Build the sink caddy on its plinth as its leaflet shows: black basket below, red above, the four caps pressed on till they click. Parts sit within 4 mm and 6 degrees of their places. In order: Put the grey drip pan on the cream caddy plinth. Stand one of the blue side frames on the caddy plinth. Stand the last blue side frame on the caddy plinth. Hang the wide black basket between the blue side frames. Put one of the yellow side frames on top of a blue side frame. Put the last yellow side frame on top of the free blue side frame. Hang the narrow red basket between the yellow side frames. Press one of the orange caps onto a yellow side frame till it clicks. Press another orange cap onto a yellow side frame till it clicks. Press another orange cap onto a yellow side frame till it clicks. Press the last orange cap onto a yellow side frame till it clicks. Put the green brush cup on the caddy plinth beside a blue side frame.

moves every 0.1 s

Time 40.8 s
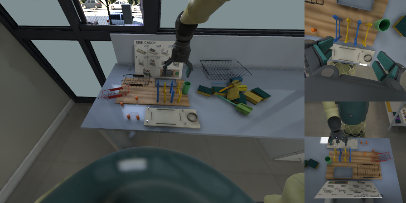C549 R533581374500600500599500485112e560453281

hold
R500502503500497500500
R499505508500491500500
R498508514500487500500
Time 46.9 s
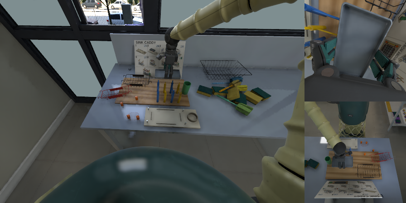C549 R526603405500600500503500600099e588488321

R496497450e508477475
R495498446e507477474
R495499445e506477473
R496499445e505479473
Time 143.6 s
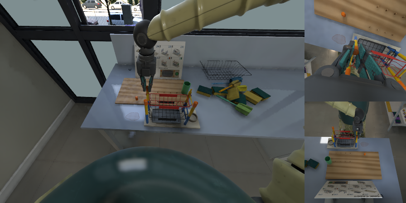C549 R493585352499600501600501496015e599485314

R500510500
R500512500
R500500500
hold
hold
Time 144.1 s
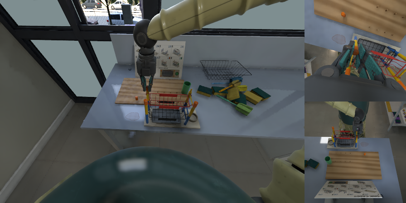C549 R493585352499600500600501496015e599485313

hold
hold
hold
R500500500500500500521
hold
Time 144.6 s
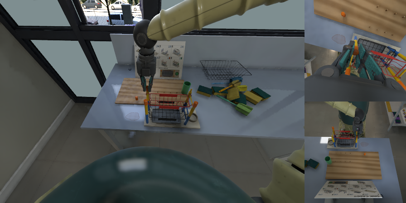C549 R493585352499600500600501496016e599485314

hold
hold
hold
hold
R500492500
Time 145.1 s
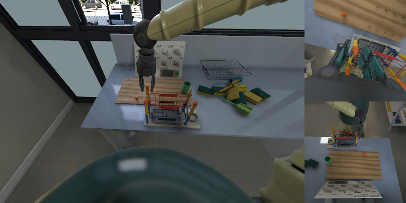C549 R493585352499600500600501496036e599485314

R499484500
R497478502e502497496
R494477506500500500508
R489486513
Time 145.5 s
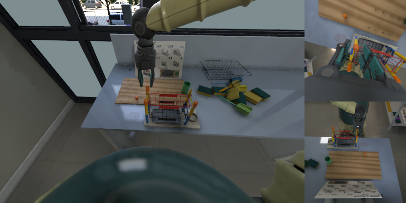C549 R492577353499600500600501496041e599483312

R483496518
R481506520
R482513520e480509518
R482525520500500500500e478515523
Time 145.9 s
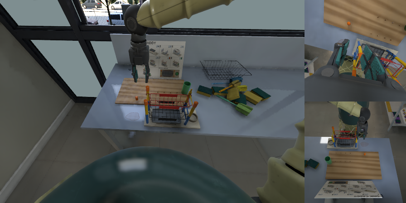C549 R484578361499600500600501497044e591485318

R481537521e475518525
R481544519e475520525
R484547516e477521524
R486548514501500500500e478522523
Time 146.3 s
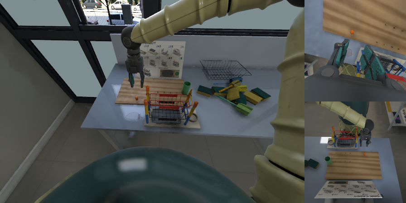C549 R476596370500600499600500497044e580494328

R487548514e478523522
R488546512e480523519
R490542510e483521517
R494532505e488516512
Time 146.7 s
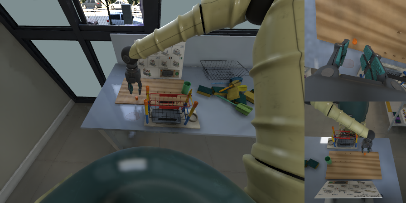C549 R471616375500600499600500497044e571504337

R498522502
R499510500
R500503500500500500500
hold
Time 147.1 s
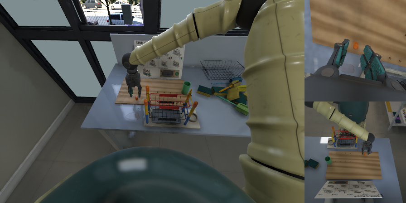C549 R470622376500600500600500497044e569506339

hold
hold
R500505500
R501511501
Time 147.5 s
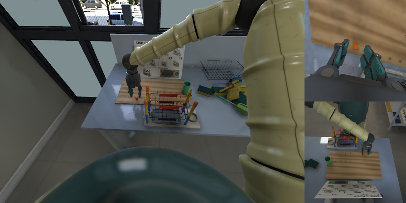C549 R470624376500600499600500497044e569507339

R501518501
R500521501e496510506
R500518500e497510506
R500513500e498507504
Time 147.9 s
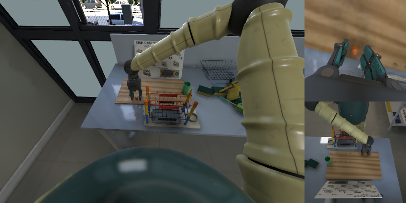C549 R471632376500600499600500497044e567511342

R500507500e498503502
Re499500500
hold
R500499499500500500460
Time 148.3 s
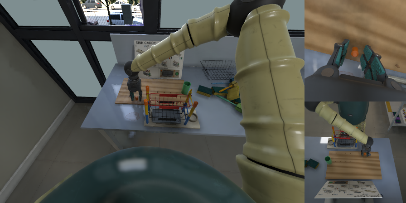C549 R471633376500600499600500497044e567511342

R500500500500500500460
R500500500500500500460
R500500500500500500476
hold
hold
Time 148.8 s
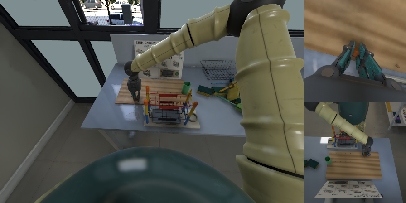C549 R471633376500600499600500497015e567511342

hold
hold
R500492500
R501483499e505492495
R504470498e511486491
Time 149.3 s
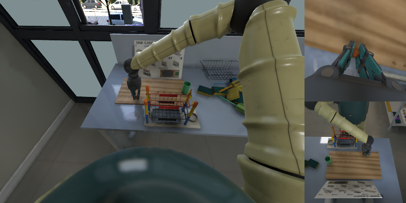C549 R471629376500600500600500497015e568509341

R506462498e515482488
R507464498e514483488
R507472497e512487490
R509472496e514487489
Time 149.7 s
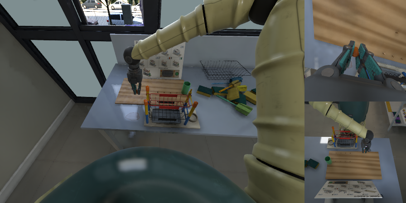C549 R474613375500600500600500497015e574502336

R515469495e519485486
R526467492e528483481
R534469488e536484478
R541474486e541486476
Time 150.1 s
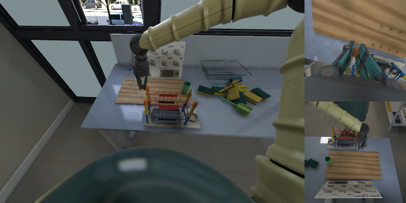C549 R487599371499600500600501497015e586495328

R544480484e543489475
R546482484e544492474
R547483484e544494472
R546483484e543495471
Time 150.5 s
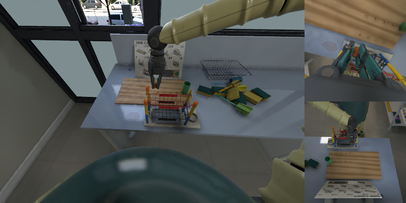C549 R507591364499600500600501497015e606491316

R546483484500500499500e542497469
R547483484e542499467
R547483484e541501466
R546483484e540503465
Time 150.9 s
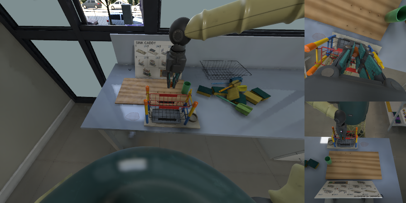C549 R527584357499600501600501497015e625490302

R545483484e538505464
R543485485e535506466
R539487487e530507469
R530491490e522507476
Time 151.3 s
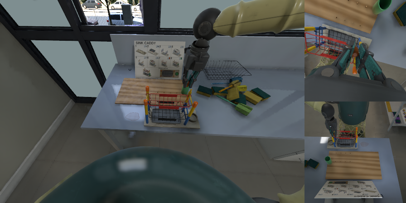C549 R545577351499600500600501496015e641493286

R521495493
R513502496
R507507498
R503506499
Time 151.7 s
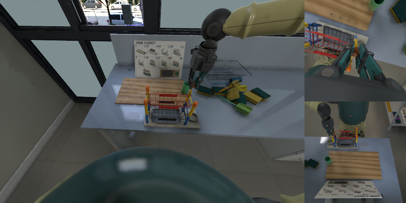C549 R550578350500600500600500497014e646495281

hold
hold
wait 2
R499501500
R499503500
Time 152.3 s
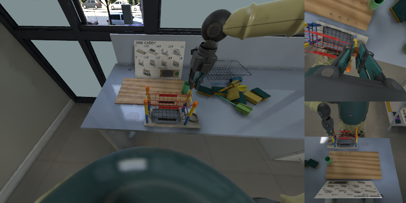C549 R551579350500600500600500496014e646495281

R500505500
R500505500
R500505500
R500506500
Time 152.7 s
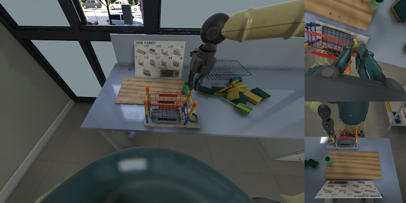C549 R551581349500600500600500497014e646496282

R499506500
R499505500
R500505500
R500506500e502504503
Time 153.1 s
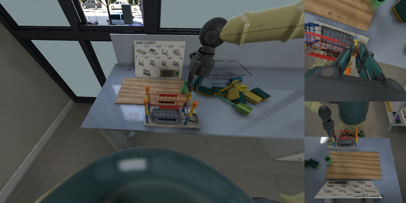C549 R551583350500600500600500496014e646496283

R500506499e502504503
R500506499e500502502
R499505500e500502502
R499505500
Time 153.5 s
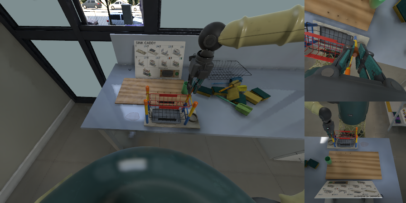C549 R551586350500600500600500496014e647498284

R500505500
R500506500
R500508500
R500510500
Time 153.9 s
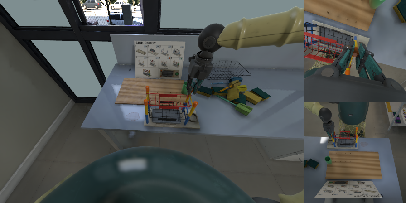C549 R551587350500600500600500496014e647498284

R500511500
R500500500
hold
hold
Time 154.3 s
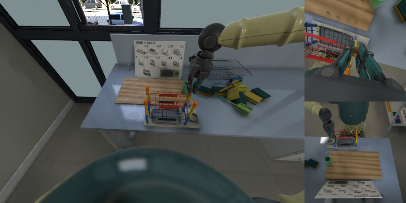C549 R551587350500600500600500496014e646497284

hold
hold
hold
R499500500500500500521
hold
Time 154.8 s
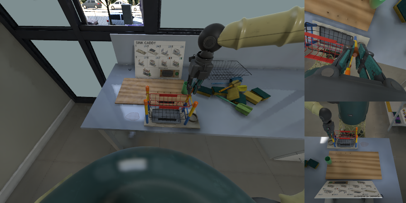C549 R551587350500600500600500496018e646497284

hold
hold
hold
hold
R500492500
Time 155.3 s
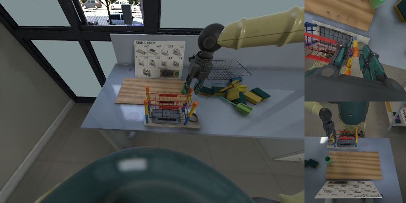C549 R551587350500600500600500496036e646497284

R500484500
R500477503500498500500e500496495
R502476508500496500540e500498498
R504484517500493500500e499501504
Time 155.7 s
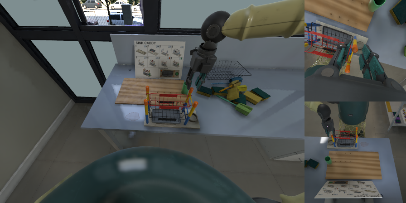C549 R551578351500600500600500499037e646496282

R506495522500489500500e498506510
R507504527500487500500e499510514
R508510529500486500500e499513518
R508515532500484499500e498515521
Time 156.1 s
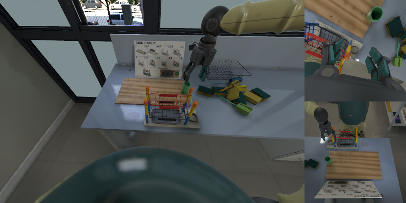C549 R554579362500600500598500518076e646500288

R508519535501483500500e497517523
R509523537501483500500e498519523
R510525536501482500500e497519523
R510527536501482500500e496520523
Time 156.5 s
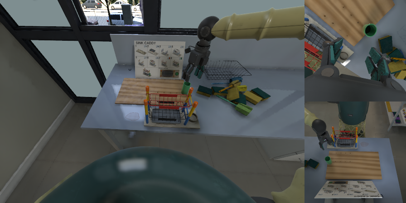C549 R558588378500600499590500544076e644508298

R509527536501482500500e496521522
R509529534501483500500e495521522
R508529530501485500500e496520520
R505524520501490500500e497515514
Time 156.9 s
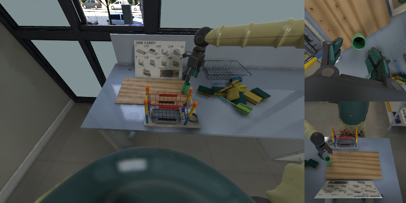C549 R562601393500600499576501565076e642517308

R502518509e499510508
R500509502501499500500
hold
hold
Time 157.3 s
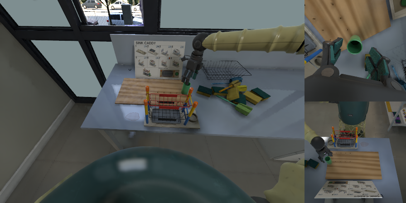C549 R563606396500600499573501568076e642520310

R500500500
hold
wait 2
R499505499
R499511499
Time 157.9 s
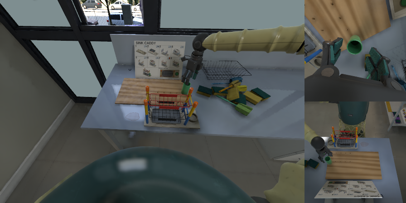C549 R563607395500600500573500568076e642520310

R499518499
R499522499
R500520499e501509504
R500514500e501508503
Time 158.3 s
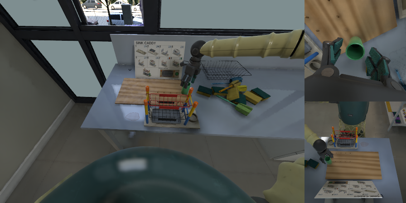C549 R562615395500600500573500568076e642523312

R500506500e500504502
Re500501501
hold
R500500500500500500464
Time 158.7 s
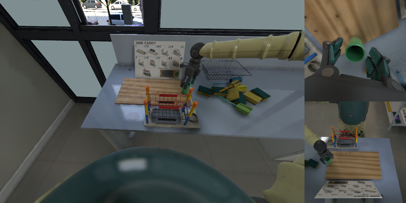C549 R562617395500600500573500568076e642524312

hold
hold
hold
hold
hold
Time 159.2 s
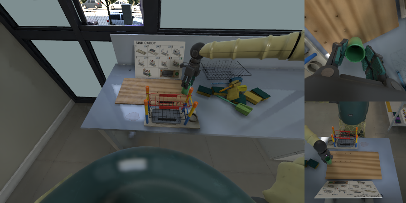C549 R562617395500600500573500568049e642524312

hold
hold
R499492500
R499484499
R500476498
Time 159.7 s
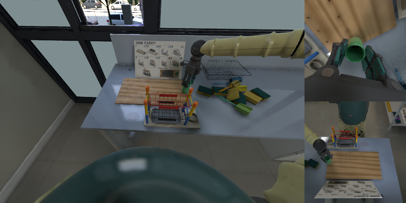C549 R562612395500600500573500568049e642522311

R501472495500498499500e503491491
R503476483500493500500
R506483469500488500500
R508489460500484500500e522499472
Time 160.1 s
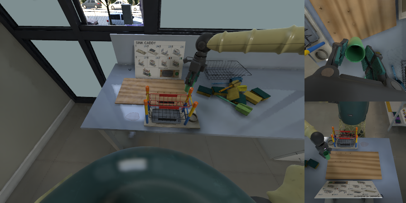C549 R564603385500600501564499577049e646519304

R508494455499483500500e524504471
R508498454499482500500e524505470
R509499454499482500500e524506469
R509498454499482500500e523508469
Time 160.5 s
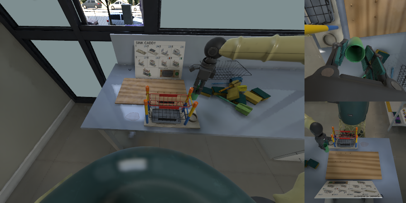C549 R569602365500600501541499591049e657521291

R508499454499482500500e522509468
R508500453499482500500e521510468
R506500454499482500500e519512470
R502503458499484500500e515511476
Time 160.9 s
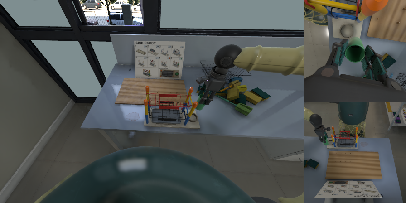C549 R572602345500600501515499599049e667525276

R496508465499486500500e510509484
R487514478499491500500
R480518491499496500500
R480516499
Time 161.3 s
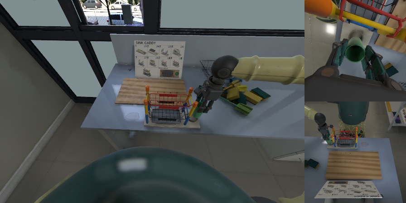C549 R566608337500600500503500600049e668527276

R485512500
R493506499
hold
hold
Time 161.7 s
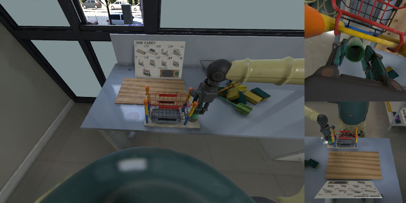C549 R563611337500600500503500600049e666526280

hold
R499500500
hold
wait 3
R499501500
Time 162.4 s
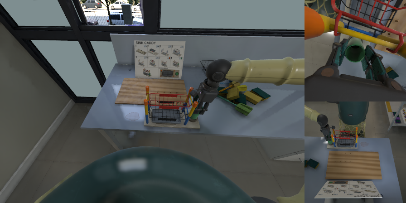C549 R563611337500600500503500600049e666526280

R499502500500500499500
R499502499
R498503499
R499504500
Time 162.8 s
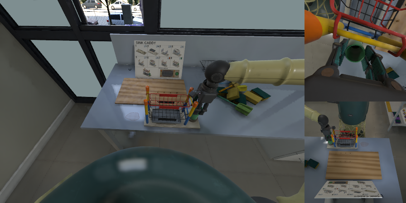C549 R563612337501600500503500600049e665525281

R500505500
R500505500
R499505500e501505503
R499505500
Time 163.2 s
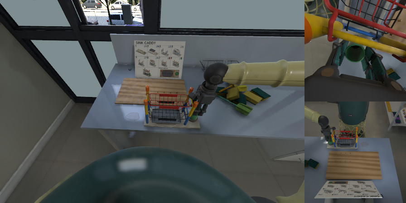C549 R563614337501600500504500600049e665527282

R500506500
R500505500
R499505500
R499500500
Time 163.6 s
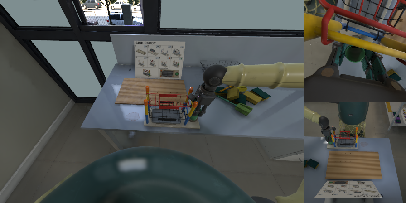C549 R563616337501600500504500600049e665528283

hold
R500500500
hold
hold
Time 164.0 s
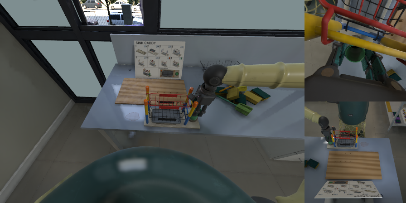C549 R563616337501600500504500600049e665528282

hold
R499500500500500500516
hold
hold
hold
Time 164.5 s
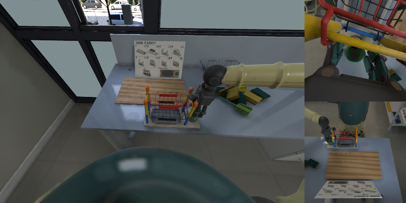C549 R563616337501600500504500600065e665528283

hold
hold
R500492500
R501483500
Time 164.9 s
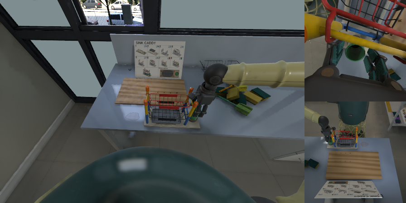C549 R563614337501600500503500600066e665527282

R503470500
R506460499e503490483
R513455499e507493477
R520456499e509496473
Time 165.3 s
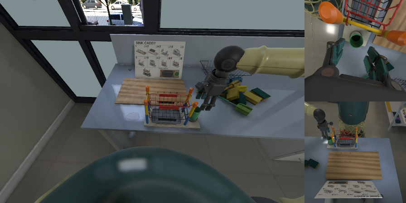C549 R567597337500600500504500600066e667523274

R525459499e510499471
R525463499e509501474
R519473500e505501483
R512483500e503501490
